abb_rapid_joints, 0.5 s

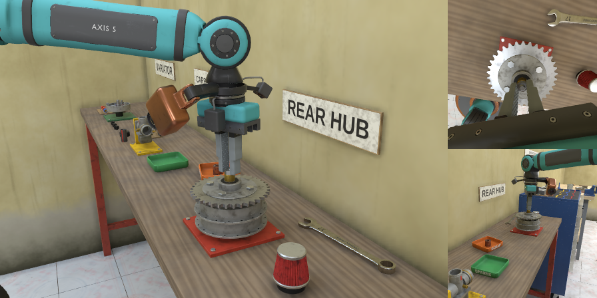R joints 17 -2 101 0 81 130, 613 -167 132, 0 0 -100, 54 -84 0, 16. Camera 421 -840 385, 25 92 -30, 96 -27 -3
MoveAbsJ [16.9,-2.0,100.6,-0.1,81.0,130.4], vmax, fine, tool0;
g_MoveTo 16.3;

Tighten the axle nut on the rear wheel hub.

MoveAbsJ [16.9,-2.0,100.7,-0.1,81.1,136.4], vmax, fine, tool0;
g_MoveTo 29.8;
